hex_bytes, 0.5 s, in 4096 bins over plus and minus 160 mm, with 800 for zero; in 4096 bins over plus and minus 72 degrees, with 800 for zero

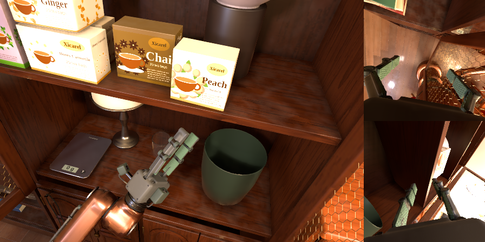R 42 420 420, 56 -70 43, -48 -71 -52, 52. L -685 349 448, 0 100 0, 97 0 -24, 138. Camera 798, 5 65 76, 100 -8 0

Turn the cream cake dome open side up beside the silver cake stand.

CF18926DF8F6A6C55B9EB800800800800800800000
